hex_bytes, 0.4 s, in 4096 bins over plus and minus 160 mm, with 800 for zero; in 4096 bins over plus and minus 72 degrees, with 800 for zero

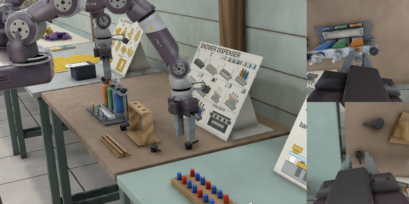R 62 561 1538, 2 100 1, -63 1 78, 42. L -223 464 2049, 0 100 0, -11 0 99, 30. Base. Camera 615, -2 28 96, 100 7 0

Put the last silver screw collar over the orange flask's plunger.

8008008008008008008E97FE7FC83D800800800FEA800800800
